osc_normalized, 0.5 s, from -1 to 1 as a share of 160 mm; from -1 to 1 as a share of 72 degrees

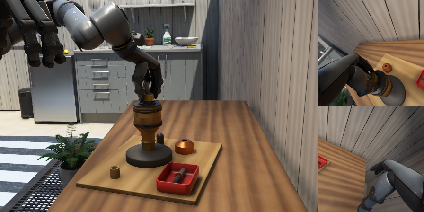R 505 9 351, 0 0 -100, 100 0 0, 96, tips 17 -13 122, 29 106 123, 6 107 125, -18 107 121. L 465 438 198, 0 -1 -100, -21 -98 1, 27, tips 17 -24 123, 25 -67 124, 6 -68 124, -14 -63 121. Base. Camera 914 -341 398, -46 85 -25, 89 46 -2

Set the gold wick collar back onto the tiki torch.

[0.000, 0.000, 0.000, 0.000, 0.000, 0.000, -1.00, 0.000, 0.000, 0.000, 0.000, 0.000, 0.000, 0.000, 0.000, 0.000, 0.000, 0.000, 0.000, 0.006, -0.011, 0.005, 0.006, -0.004, -0.789, 0.75, 0.000, 0.000, 0.000, 0.000, 0.000, 0.000, 0.000, 0.000, 0.000, 0.000, 0.006, 0.000, 0.000, 0.000, 0.000]
